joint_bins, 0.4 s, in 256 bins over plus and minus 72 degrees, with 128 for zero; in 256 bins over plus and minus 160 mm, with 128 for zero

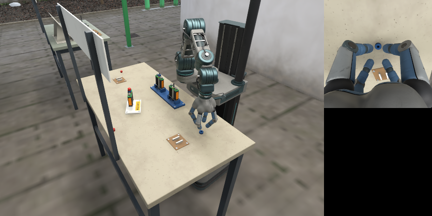R joints 17 -77 25 98 0 57 36, 417 302 68, 0 0 -100, 91 41 0, 39, tips 0 -29 158, 29 0 158, 0 29 158, -29 0 158. Torso joints 576. Base. Camera 1042 828 732, -48 -66 -58, -80 60 -2

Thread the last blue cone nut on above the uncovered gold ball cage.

128 128 129 128 128 128 128 62 128 128 128 128 128 128 128 128 128 128 128 128 128 128 128 128
